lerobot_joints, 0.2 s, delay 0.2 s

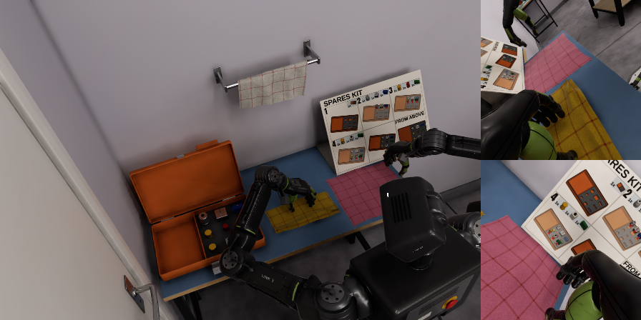R joints 125 81 -107 132 78 -73 51, 400 -293 84, 2 2 -100, 100 5 2, 45, tips 15 17 124, 21 77 126, 4 77 125, -13 78 121, -28 80 109. L joints 75 33 -60 92 103 -84 -41, 459 65 38, -1 0 -100, 14 99 0, 52, tips 15 -13 124, 21 -80 125, 4 -81 125, -13 -81 122, -27 -83 110. Torso joints 231. Base. Camera -305 486 1152, 69 -21 -69, -42 -89 -15
{"right_j1.pos": 125.3, "right_j2.pos": 81.4, "right_j3.pos": -107.2, "right_j4.pos": 132.4, "right_j5.pos": 77.7, "right_j6.pos": -73.5, "right_j7.pos": 50.9, "right_grip.pos": 47, "right_thumb_x.pos": 15.2, "right_thumb_y.pos": 16.7, "right_thumb_z.pos": 124.2, "right_index_x.pos": 20.8, "right_index_y.pos": 77.1, "right_index_z.pos": 125.6, "right_middle_x.pos": 4.0, "right_middle_y.pos": 77.1, "right_middle_z.pos": 125.1, "right_ring_x.pos": -12.6, "right_ring_y.pos": 77.6, "right_ring_z.pos": 121.3, "right_little_x.pos": -28.0, "right_little_y.pos": 80.0, "right_little_z.pos": 109.3, "left_j1.pos": 75.5, "left_j2.pos": 32.6, "left_j3.pos": -60.2, "left_j4.pos": 91.7, "left_j5.pos": 102.7, "left_j6.pos": -84.3, "left_j7.pos": -40.6, "left_grip.pos": 54, "left_thumb_x.pos": 15.3, "left_thumb_y.pos": -13.4, "left_thumb_z.pos": 124.1, "left_index_x.pos": 21.5, "left_index_y.pos": -80.3, "left_index_z.pos": 125.1, "left_middle_x.pos": 3.6, "left_middle_y.pos": -80.6, "left_middle_z.pos": 124.8, "left_ring_x.pos": -12.6, "left_ring_y.pos": -80.6, "left_ring_z.pos": 121.7, "left_little_x.pos": -27.3, "left_little_y.pos": -83.0, "left_little_z.pos": 109.6, "t1.pos": 231.1, "forward.pos": 0.0, "left.pos": 0.0, "turn_left.pos": 0.0}

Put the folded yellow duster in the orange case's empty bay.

{"right_j1.pos": 125.4, "right_j2.pos": 81.3, "right_j3.pos": -107.1, "right_j4.pos": 132.3, "right_j5.pos": 77.8, "right_j6.pos": -73.6, "right_j7.pos": 50.8, "right_grip.pos": 47, "right_thumb_x.pos": 15.2, "right_thumb_y.pos": 16.5, "right_thumb_z.pos": 124.2, "right_index_x.pos": 20.7, "right_index_y.pos": 76.8, "right_index_z.pos": 125.6, "right_middle_x.pos": 4.0, "right_middle_y.pos": 77.2, "right_middle_z.pos": 125.1, "right_ring_x.pos": -12.5, "right_ring_y.pos": 77.7, "right_ring_z.pos": 121.3, "right_little_x.pos": -28.0, "right_little_y.pos": 80.2, "right_little_z.pos": 109.3, "left_j1.pos": 73.5, "left_j2.pos": 32.4, "left_j3.pos": -60.9, "left_j4.pos": 92.3, "left_j5.pos": 101.2, "left_j6.pos": -82.6, "left_j7.pos": -41.0, "left_grip.pos": 54, "left_thumb_x.pos": 15.3, "left_thumb_y.pos": -13.3, "left_thumb_z.pos": 124.2, "left_index_x.pos": 21.4, "left_index_y.pos": -80.4, "left_index_z.pos": 125.1, "left_middle_x.pos": 3.6, "left_middle_y.pos": -80.7, "left_middle_z.pos": 124.8, "left_ring_x.pos": -12.6, "left_ring_y.pos": -80.8, "left_ring_z.pos": 121.8, "left_little_x.pos": -27.3, "left_little_y.pos": -83.2, "left_little_z.pos": 109.6, "t1.pos": 231.1, "forward.pos": 0.0, "left.pos": 0.0, "turn_left.pos": 0.0}
